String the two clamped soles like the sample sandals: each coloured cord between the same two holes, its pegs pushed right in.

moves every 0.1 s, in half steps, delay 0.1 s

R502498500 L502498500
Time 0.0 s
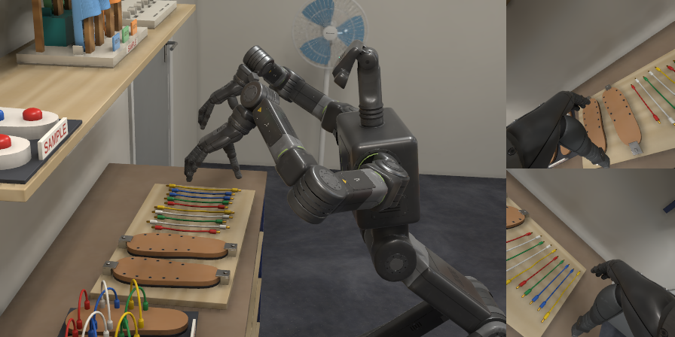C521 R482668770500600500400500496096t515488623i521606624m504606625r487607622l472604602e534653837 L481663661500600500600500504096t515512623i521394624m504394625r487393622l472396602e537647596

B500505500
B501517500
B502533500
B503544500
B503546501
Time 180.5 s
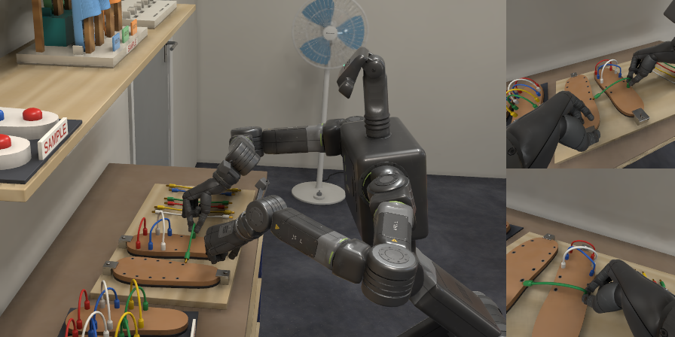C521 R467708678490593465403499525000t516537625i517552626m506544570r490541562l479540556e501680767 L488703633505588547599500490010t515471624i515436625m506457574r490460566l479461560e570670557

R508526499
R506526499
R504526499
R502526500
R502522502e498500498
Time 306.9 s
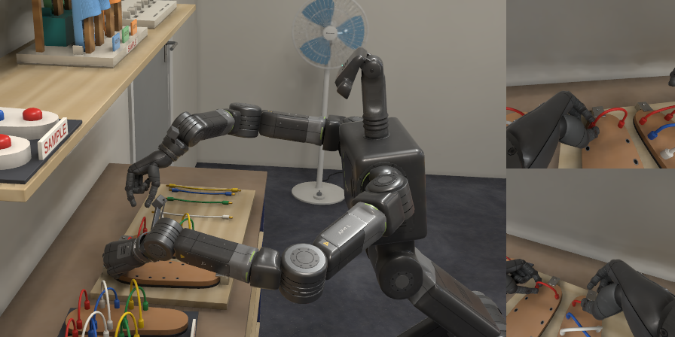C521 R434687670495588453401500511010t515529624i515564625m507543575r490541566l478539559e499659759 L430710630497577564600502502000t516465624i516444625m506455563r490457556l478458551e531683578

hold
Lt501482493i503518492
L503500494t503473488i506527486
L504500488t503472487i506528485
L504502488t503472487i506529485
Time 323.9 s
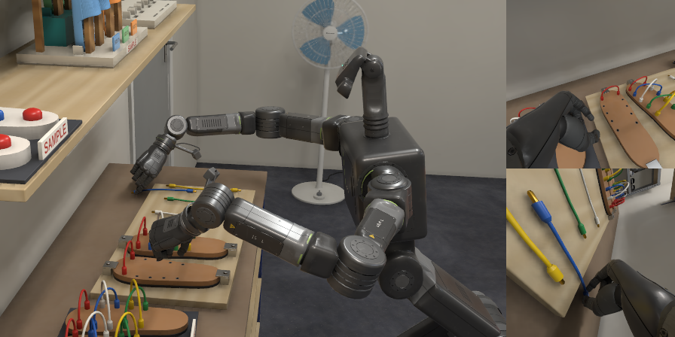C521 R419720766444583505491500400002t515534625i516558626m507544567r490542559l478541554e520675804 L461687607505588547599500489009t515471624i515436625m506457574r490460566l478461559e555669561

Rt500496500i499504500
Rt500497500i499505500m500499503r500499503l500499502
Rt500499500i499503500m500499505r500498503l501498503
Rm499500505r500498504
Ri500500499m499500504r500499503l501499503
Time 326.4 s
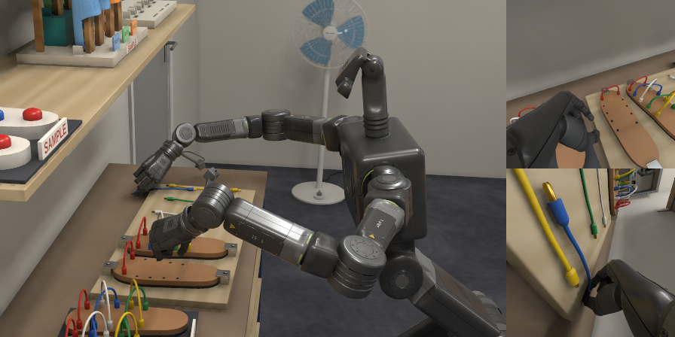C521 R420722766432573506491500400000t515537624i516559625m506544573r490541565l479539559e526678808 L461687607505588547599500489009t515471624i515436625m506457574r490460566l478461559e555669561

Rm500500497r500500497l501500497
Rt501510497i501489497m500500497
Rt501513496i501487496m500500497r500500497
Rt502514495i502486495m500500497r500500497l500500498
Rt501510497i501491497m500500497l500500498
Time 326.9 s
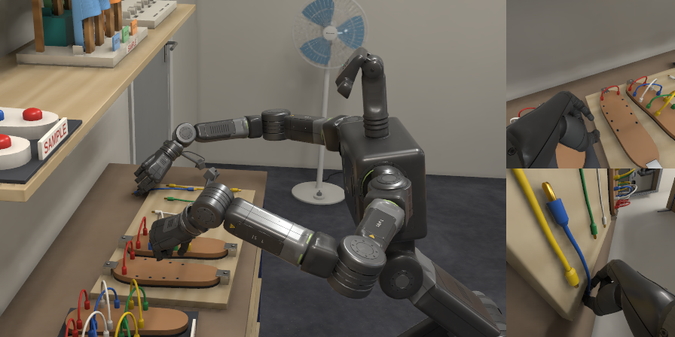C521 R420722766432573506491500400000t515536624i516558626m506544568r490540561l479539555e526678808 L461687607505588547599500489009t515471624i515436625m506457574r490460566l478461559e555669561

Rm500500497r500501497l500500498
R504488501498504498500m500500497l500501498
R508472499493510495500
R510456499487516492500e507472511
R514448500485520490500m500501499r499501499l500501499
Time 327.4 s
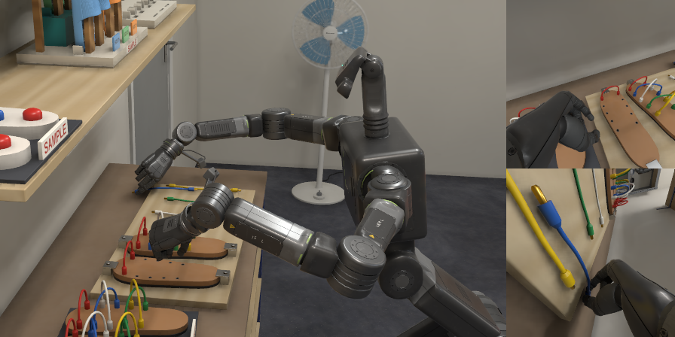C521 R420719766434575507488498401000t515536624i516558626m506544564r491541557l479540552e526677809 L461687607505588547599500489009t515471624i515436625m506457574r490460566l478461559e555669561

R517440496484522488500
R519438494482524485500
R518438488480526485500
R519438482480526485500
R518440472480526485500
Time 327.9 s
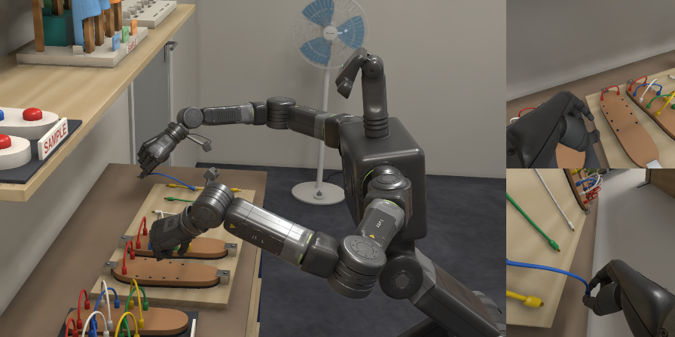C521 R424705764444583507467485407000t515536624i516558626m506545563r490542556l478541551e529669812 L461687607505588547599500489009t515471624i515436625m506457574r490460566l478461559e555669561

R519444464480526485500e496464497
R518446454480526485500
R519448448482526485500
R519450446480528485500
R519452448480528485500
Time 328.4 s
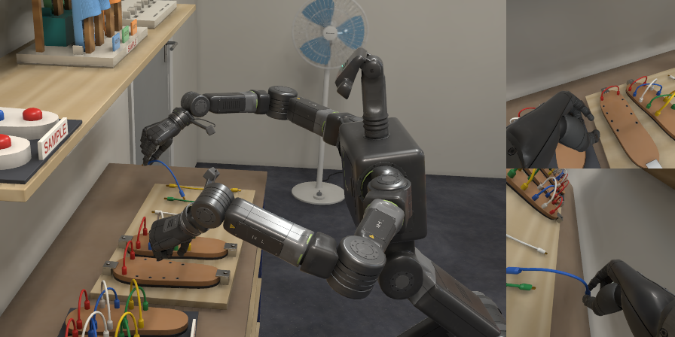C521 R429691754457590503444476421000t515536624i516558626m506545563r490542556l478541551e528660812 L461687607505588547599500489009t515471624i515436625m506457574r490460566l478461559e554669561

R517450446480526485500
R517450446480526485500
R520450444480526485500
R519450446480528485500e483468476
R516454440480526485500e480462469
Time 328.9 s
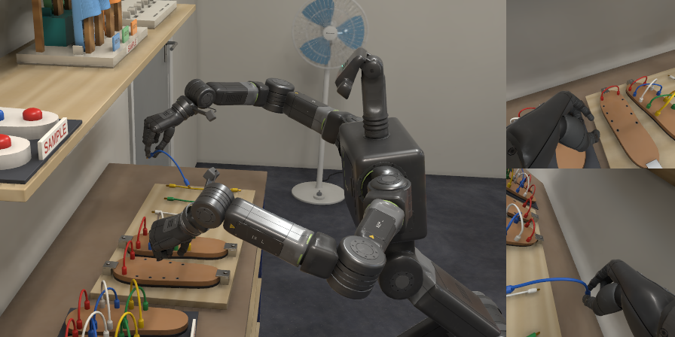C521 R434679739468595495424472442000t515536624i516558626m506545563r490542556l478541551e525653807 L461687607505588547599500489009t515471624i515436625m506457574r490460566l478461559e554669561

R513462435480526487500
R510472427482524487500
R507478418482524487500
R504486408482524487500
R503494404482524487500e461478432
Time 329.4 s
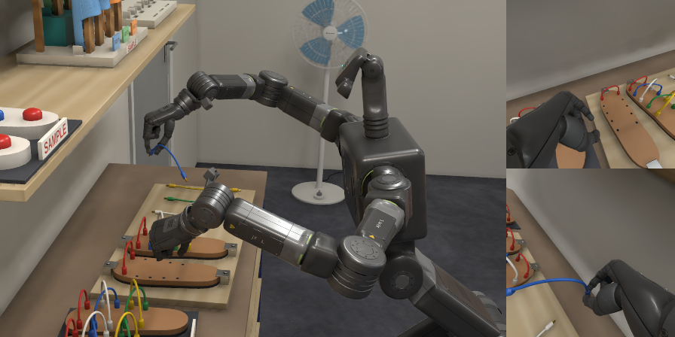C521 R436671720478596485410474466000t515536624i516558626m506545563r490542556l478541551e518646797 L461687607505588547599500489009t515471624i515436625m506457574r490460566l478461559e554669561

R502498399484522488500
R500496399484522488500
R502498399484522488500
R502498399481522489500e470488409
R502498399481522489500
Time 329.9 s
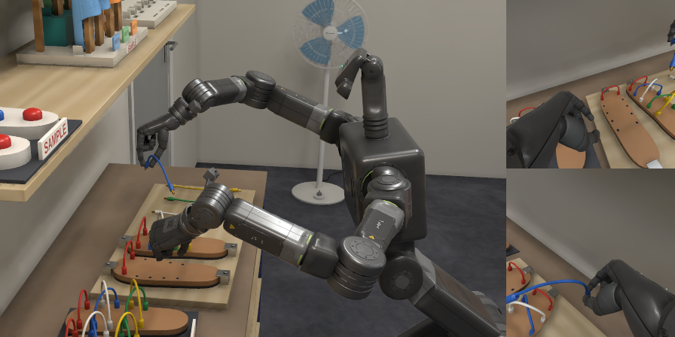C521 R436670694485595474402481488000t515536624i516558626m506545563r490542556l478541551e507642777 L461687606505588547599500489009t515471624i515436625m506457574r490460566l478461559e555669561

R501496401483522490500
R502498399484522488500
R500498399484522488500e492498394
R501506405483520490500
R505514416485518492500
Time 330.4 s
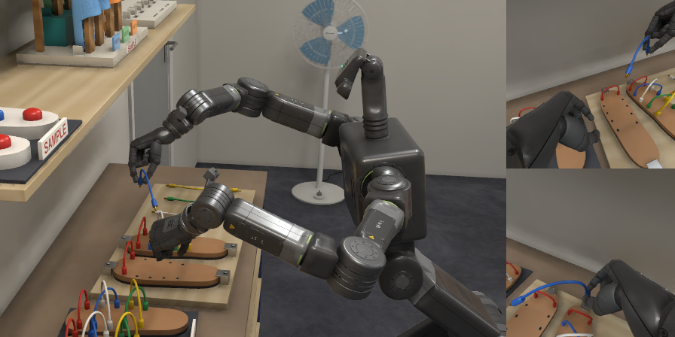C521 R435670666489592462401492510000t515536624i516558626m506545563r490542556l478541551e502640752 L461687606505588547599500489009t515471624i515436625m506457574r490460566l478461559e554669561

R507530430487514492500
R509544449491510495500
R513564465495504495500
R517580482496498497500t502509497r500501499l500501500e493536495
R517588494498496500500e489550509
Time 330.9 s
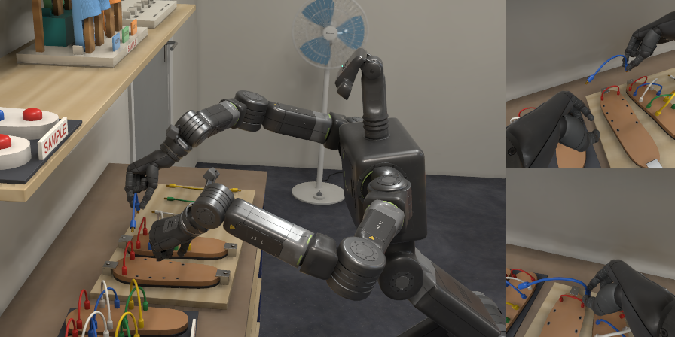C521 R437680648490589455402500522000t515536624i516558626m506545563r490542556l478541551e502646736 L461687606505588547599500489009t515471624i515436625m506457574r490460566l478461559e554669561

R514584502498496500500e487560508
R512574502498496500500
R508562501500496500500
R506546501
R506536503
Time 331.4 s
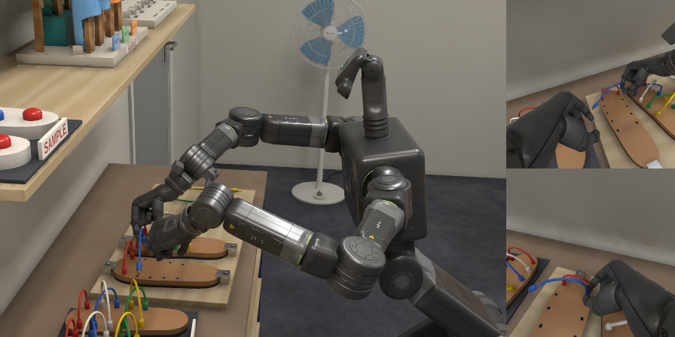C521 R439701647492588454402501518000t515536624i516558626m506545563r490543556l478542551e499658739 L461687607505588547599500489009t515471624i515436625m506457574r490460566l478461559e554669561

R504518503
hold
R502500502
hold
hold
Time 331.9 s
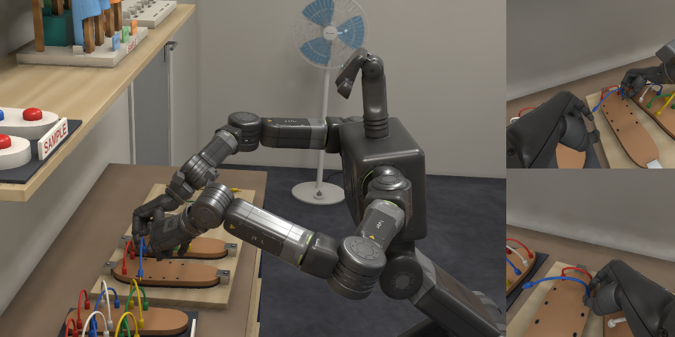C521 R440707647492588454402501518000t515536624i516558626m506545563r490543556l478542551e499661739 L461687606505588547599500489009t515471624i515436625m506457574r490460566l478461559e555669561

R502498502498500500500
hold
L501496504
hold
hold
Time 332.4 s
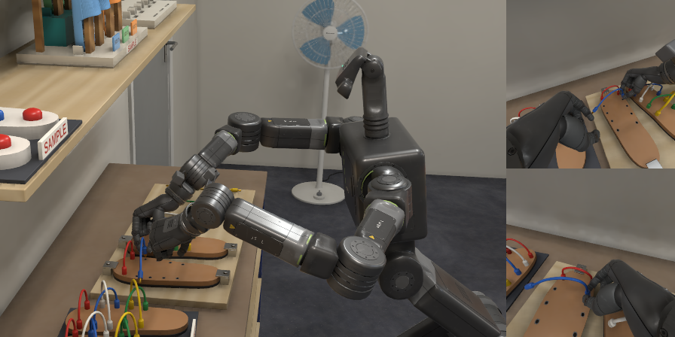C521 R440707647493588454402501518000t515536624i516558626m506545563r490543556l478542551e499662739 L461687607505588547599500489009t515471624i515436625m506457574r490460566l478461559e554669561

hold
hold
hold
R500500500
R500504500
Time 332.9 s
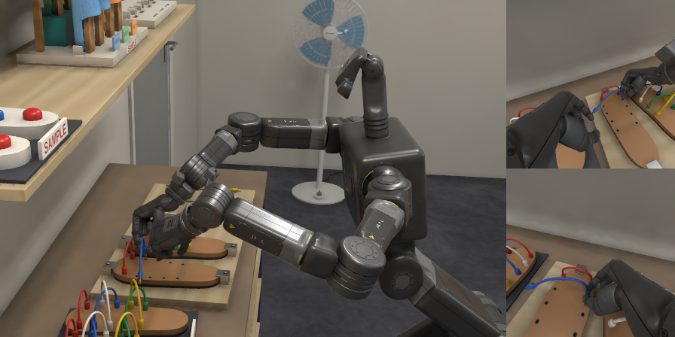C521 R440707647493588454402501518000t515536624i516558626m506545563r490543556l478542551e499662739 L461687607505588547599500489009t515471624i515436625m506457574r490460566l478461559e554669561

R502508500 L502498502
R502510502
R502510502t501512496i502488496
R502510502t501514495i502486495
R502508500t502516494i503484494
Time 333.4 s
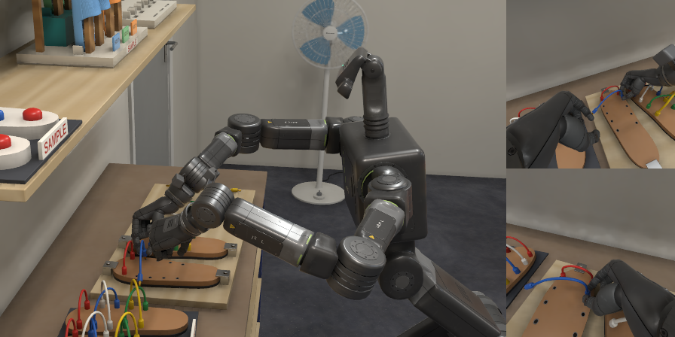C521 R440709647492588454402501518000t515536624i516558625m506545563r490543555l478542550e499663738 L461687607505588547599500489009t515471624i515436625m506457574r490460566l478461559e554669561

Rt502518494i503482493
Rt502520493i503480492
Rt502521492i504479491
hold
hold
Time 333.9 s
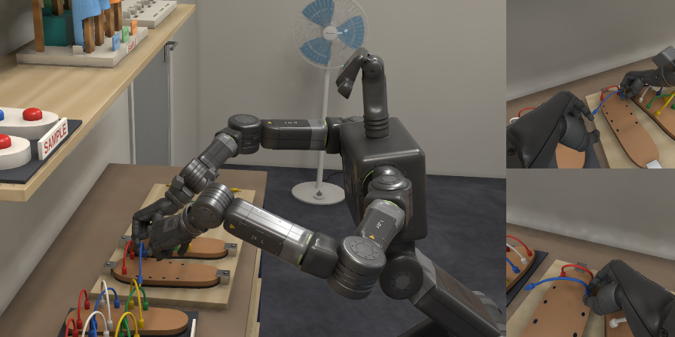C521 R440709647492589454402501518000t515537624i516558625m506545563r490543555l478542550e499663738 L461687607505588547599500489009t515471624i515436625m506457574r490460566l478461559e554669561

hold
hold
R503504506t503528487i504472486
R505504511t504530486i504471485
R505506511
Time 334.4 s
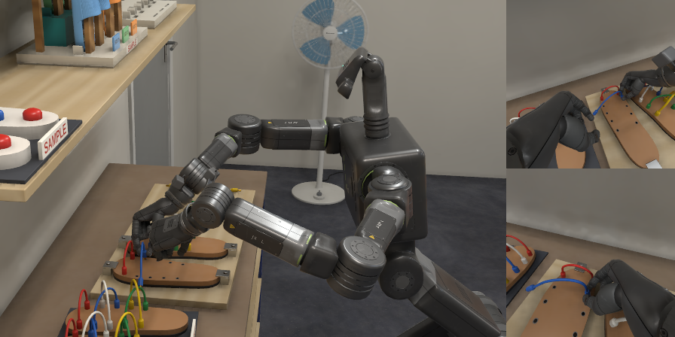C521 R440709647492589454402501518000t515537624i517558625m506545563r490543555l478542550e499663738 L461687607505588547599500489009t515471624i515436625m506457574r490460566l478461559e554669561

R505508507
R503512504
R503516504
R503518506
R503520506
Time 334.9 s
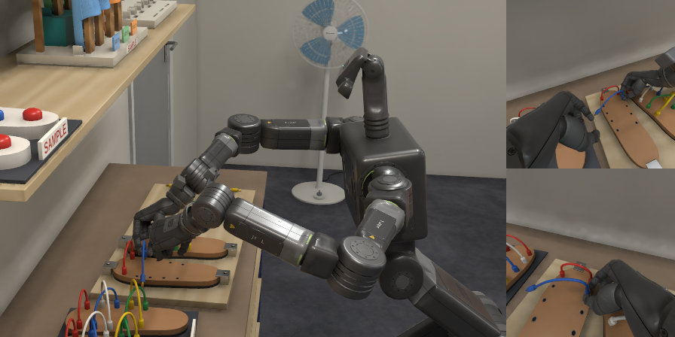C521 R440710647492588454402500518000t515538624i517558625m506545563r490543555l478542550e499663740 L461687607505588547599500489009t515471624i515436625m506457574r490460566l478461559e554669561

R503520506
R505520507
R506516503
hold
R504514501
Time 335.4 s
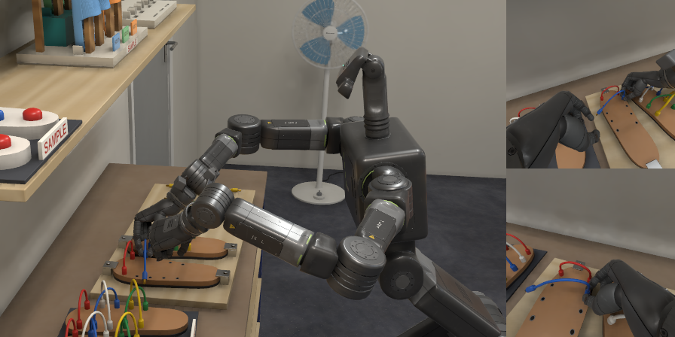C521 R440710648492588454402500518000t516538624i517558625m506545563r490543555l478542550e499664740 L461687607505588547599500489009t515471624i515436625m506457574r490460566l478461559e554669561

hold
R502510500e501500496
R500504500
hold
hold
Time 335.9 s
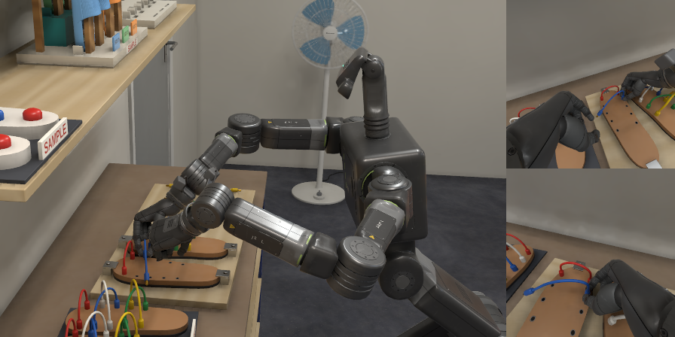C521 R440710648492589454402501518000t516538624i517558625m506545563r490543555l478542550e499663739 L461687607505588547599500489009t515471624i515436625m506457574r490460566l478461559e554669561

hold
hold
hold
hold
Rt503529487r500500501
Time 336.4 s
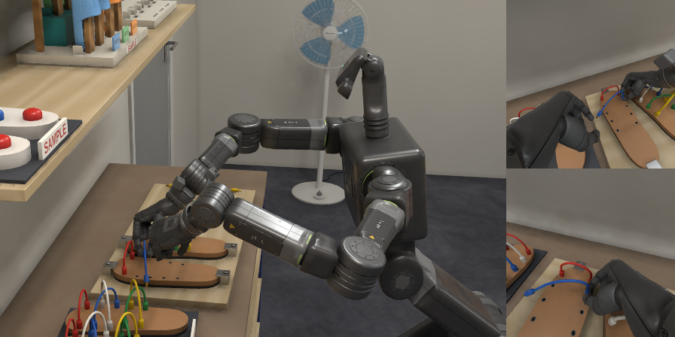C521 R440710648492589454402501518000t516538624i517558625m506545563r490543555l478542550e499663739 L461687607505588547599500489009t515471624i515436625m506457574r490460566l478461559e554669561

Rt502519492i503480491m500500502r500500503l501499503
Rt500503498i500495498m500499508r500499504l501497505
Rt500494500i499504500m500499509r500499506l500498506
Rt499494500i497505500m500499508r500499504l500499505
Rt500495501i498504500m500500502l500499504
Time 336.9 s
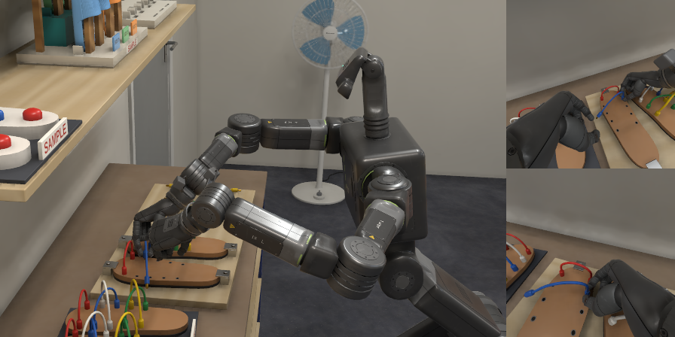C521 R440710648492589454402501518001t515535624i517559625m506544570r490542560l479540554e499663739 L461687607505588547599500489009t515471624i515436625m506457574r490460566l478461559e554669561

R500502502500500500500m500500502r500500502l500499504
R500496498508500499500t500499500i499500500r500500502l500500505e502506482
R501488496516500498500t500501500r500500502l500500505e505506466
R501484494519500496500r500500502l500500505
R501480496521500497500l500500503
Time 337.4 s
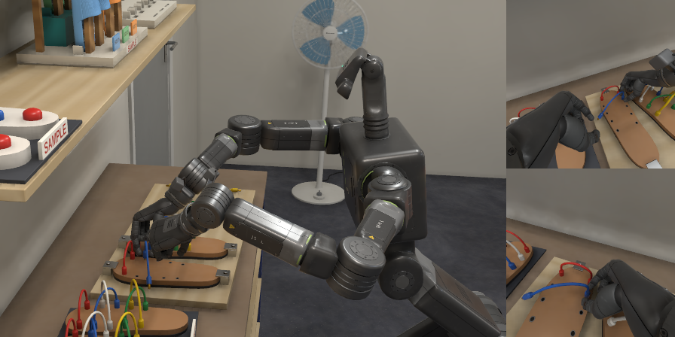C521 R440710647493592460402500518007t515531624i515563625m507544574r490541564l479539560e499663736 L461687607505588547599500489009t515471624i515436625m506457574r490460566l478461559e554669561

R503478496521500497500r500499501l500500499
R503480496519500496500r500499501
R502488498
R502494500504500501500l500500498
hold
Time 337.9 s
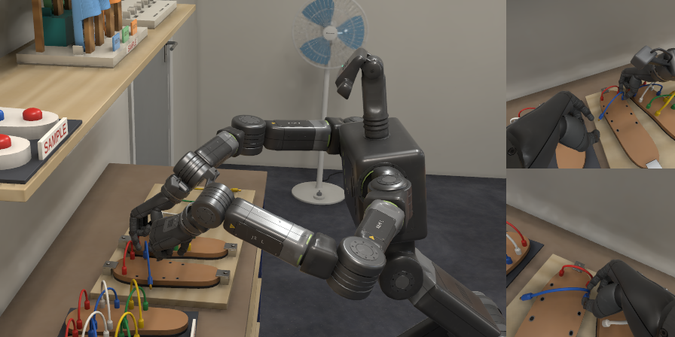C521 R440706646497597475402501518007t515531625i515562625m507544574r490540566l479539561e502660726 L461687607505588547599500489009t515471624i515436625m506457574r490460566l478461559e554669561

hold
R502498502
hold
hold
R501498504
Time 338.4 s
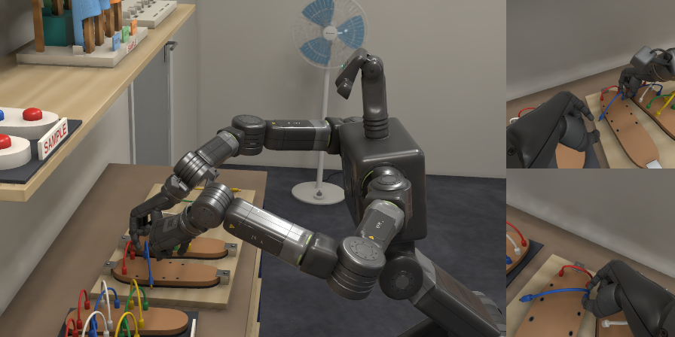C521 R440706646496597476402501518007t515531625i515562625m507544574r490540566l478539559e502659726 L461687607505588547599500489009t515471624i515436625m506457574r490460566l478461559e554669561

hold
hold
R502498502
Rt500502500i500499500
R504500503t500505500i501495500
R506500503t500505500
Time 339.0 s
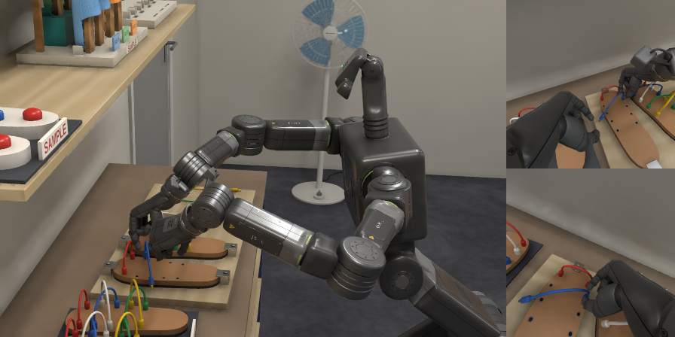C521 R440706647496597476402501518006t515532625i515562625m507544574r490540566l478539559e502659726 L461687607505588547599500489009t515471624i515436625m506457574r490460566l478461559e554669561

R505500505t500505500i501495500
Rt500505500i500495500
Rt500505500i500495500
Rt500505500i501494500
Rt500507499i501494499
